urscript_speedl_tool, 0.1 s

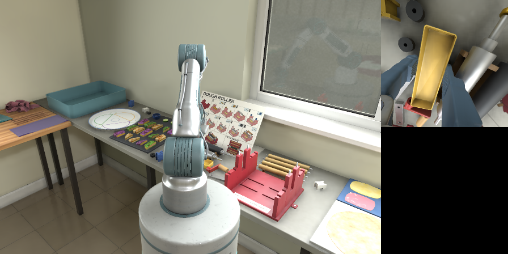R 21 815 1358, -1 100 0, 54 1 84, 55. Base. Camera 838, 0 43 90, 100 0 0

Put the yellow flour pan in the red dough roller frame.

speedl(in_tool([-0.007, 0.002, -0.119, 0.00, 0.00, 0.00]), a=5)
rq_move(110)
set_base([0.000, 0.000, 0.00])
